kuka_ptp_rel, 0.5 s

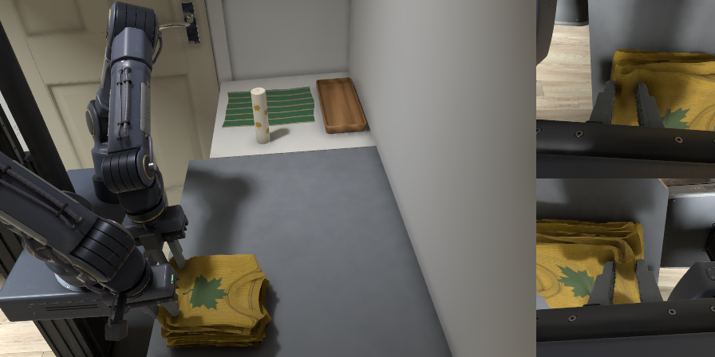R joints -1 -10 -35 129 -8 50 -122, 263 -335 875, 14 25 -96, -99 0 -14, 24. L joints -55 52 20 90 -34 59 1, 259 -220 874, 14 -5 -99, 99 0 14, 24. Torso joints 422. Base. Camera 495 -839 1538, -4 79 -61, 100 -1 -8

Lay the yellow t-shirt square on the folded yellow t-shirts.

R: PTP_REL {A1 0.62, A2 -1.17, A3 -0.25, A4 0.83, A5 -0.57, A6 0.19, A7 -0.45}
R: GRIP(41.9)
L: PTP_REL {A1 -0.71, A2 -0.23, A3 0.08, A4 0.69, A5 0.08, A6 -0.28, A7 0.95}
L: GRIP(42.3)
